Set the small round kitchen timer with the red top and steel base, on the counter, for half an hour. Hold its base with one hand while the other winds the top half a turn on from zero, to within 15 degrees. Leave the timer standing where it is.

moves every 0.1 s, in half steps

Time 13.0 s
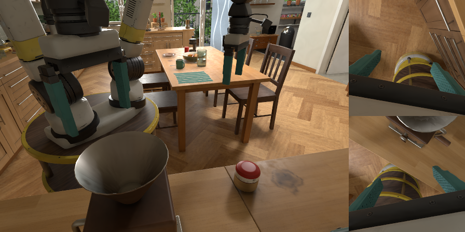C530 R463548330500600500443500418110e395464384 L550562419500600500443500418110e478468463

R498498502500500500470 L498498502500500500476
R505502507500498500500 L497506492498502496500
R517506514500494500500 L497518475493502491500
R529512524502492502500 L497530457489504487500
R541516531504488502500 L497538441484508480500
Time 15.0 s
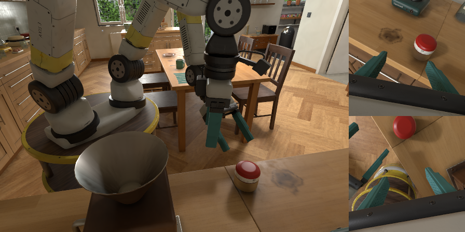C530 R522574349496600504488503401080e441478368 L545595364538556427412499453086e496478452

R566534489498488496500 L487512470471518487500
R564534485498490496500 L487508474471518487500
R562534483496490496500 L486506478471518487500
R557532480496492496500 L486504482471518489500
R548530481496492496500 L487502486475514491500
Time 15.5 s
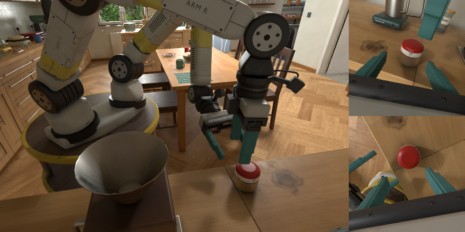C530 R539583345498600501498501400080e456490364 L542597358530530410405500468086e513493450

R538524482496494496500 L489502491481512494500
R526516487 L491500495484508496500
R513510491498498498500 L494498497490504497500
R504504498
hold
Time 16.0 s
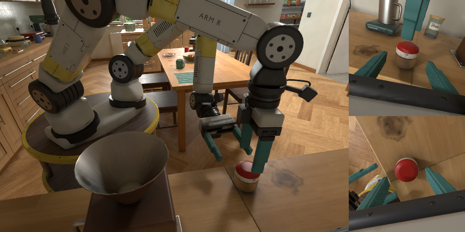C530 R545587342500600500501500400080e462495363 L541598357526521406404500473086e520500450

hold
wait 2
R496498500
R494496499
L496498500
hold
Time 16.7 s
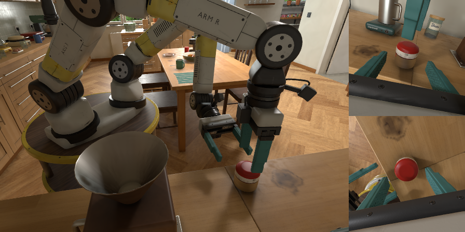C530 R544586342500600500501500400080e461495363 L541597357526521406404500473086e520500450

hold
L498500498
R498506502 L502508484
R498512502 L508516469
R498520500 L511524455500502500500
R498526500 L512528449
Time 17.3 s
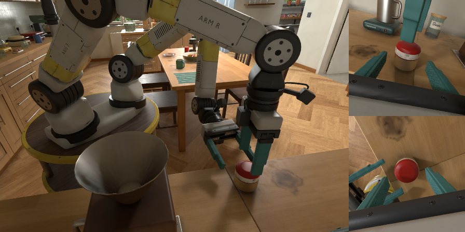C530 R544588343500600500501500400080e462495363 L542600352526521406404500474086e522504446

R500530500 L512524451
R500530502 L509518459
R498528502 L507512471
R498524502 L502504480498500500460
R498520500 L499500492500500500460
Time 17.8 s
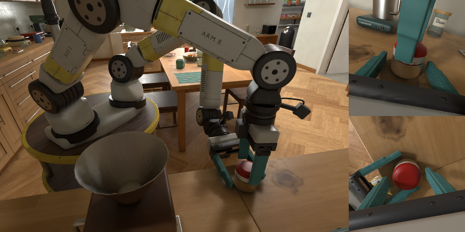C530 R545597343500600500501500400080e464498362 L545606340525520405403500474086e525511440

R498514500 L500498498500498500460
hold
L498500502500500500500
L498498502500500500460
L498498502500500500490
L498498502500500500490
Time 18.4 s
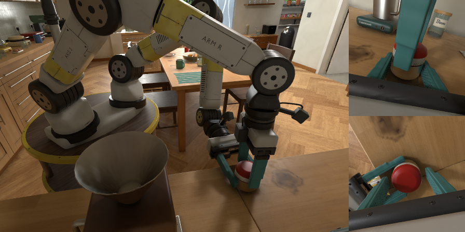C530 R545599343500600500501500400080e464499362 L545606340526520406404500474061e525511439

L498498502500500500490
hold
hold
L498498500
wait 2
R498500500500500500460
R498500500500500500460
R496498502500500498460
R496498502500500498460
R498498500500500500490
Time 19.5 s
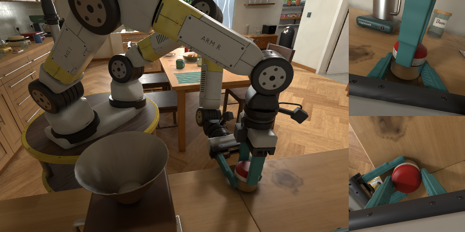C530 R545599343500600500501500400060e464498361 L545606340526520406404500474061e525511439

R498498500500500500490
R498498500500510500490
R498498502500528500500
R498498502500550500500
R498498502500570500500
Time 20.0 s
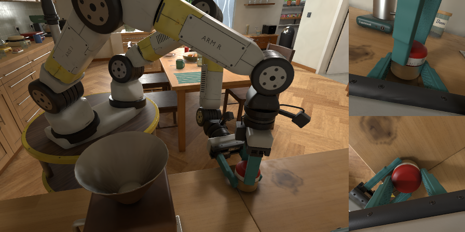C530 R545600343500600500473500404060e465498363 L545606340526520406403500474061e525511439

R498498500500584500500
R498498500500592500500
R498498500500596500500
R498498502500598500500
R496498502500598500500
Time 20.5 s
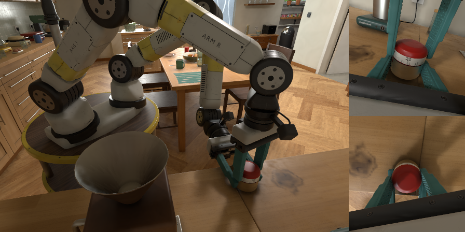C530 R545599343500600500408500461060e468497370 L546606340526520406404500474061e525511439

R496498502498598500500
R498498500498600500500
R498498500500600500500
R498498500500598500500
R496498500498598500500
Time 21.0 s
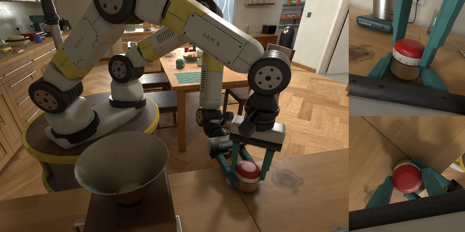C530 R545599343500600501414500552060e471497377 L546606340526520406404500474061e525511439

R496498500498598500500
R498498500498598500500
R498498500498592500500
R498498500498584500500
R496498500498568500500
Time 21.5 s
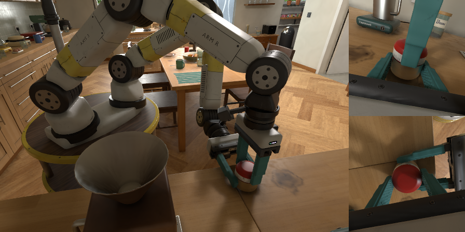C530 R545599343500600500483500599060e474498384 L546606340526520405404500474061e525511439

R496498500500548500500
R496498500500530500500
hold
hold
hold
R498498500498500502519 L498500502500500500525
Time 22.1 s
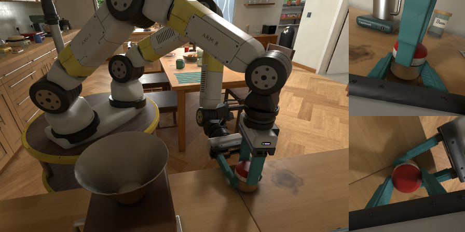C530 R545599343500600500501500600060e474499386 L545606340526520405403500474061e525511439

hold
hold
R496498502500500500500
hold
hold
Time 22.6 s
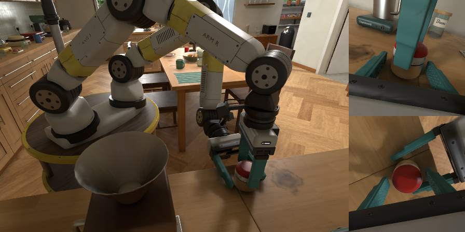C530 R545599343500600500502500600079e474499386 L545606340526520405403500474086e525511439

R498490500 L495496507
R498476500 L492492519
R498460500 L488490537
R498448500 L484486551
R498440502 L481482558
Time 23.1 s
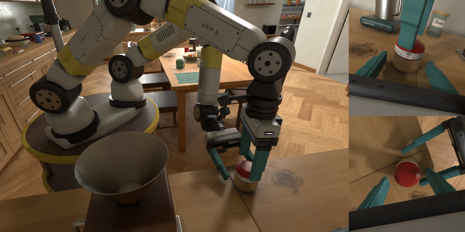C530 R545592342500600500502500600079e473497387 L543604348526520406404500474086e524508444

R496438502 L481478564
R496442500 L480476566
R498450498 L481474560
R498462500 L484476551
R496474500 L488478537
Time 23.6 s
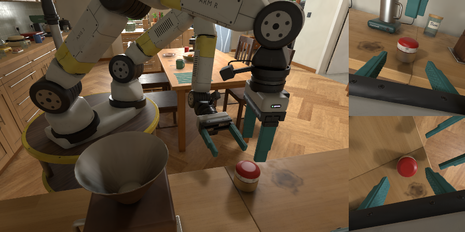C530 R545578342500600500501500600079e470493387 L539598364526521406404500474086e520500455

R496484500 L491484523
hold
hold
hold
hold
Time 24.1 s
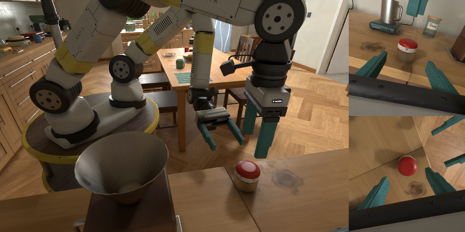C530 R545576342500600500501500600079e469493387 L538596367526520406404500474086e519498457

hold
hold
hold
hold
R498498500
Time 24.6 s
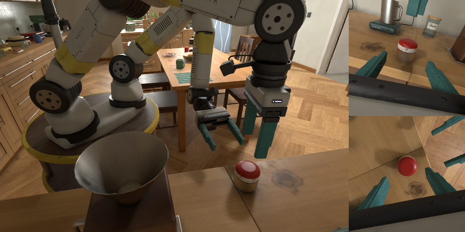C530 R545576342500600500501500600079e469493387 L538596367526520405403500474086e519498457

hold
hold
hold
hold
hold
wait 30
done
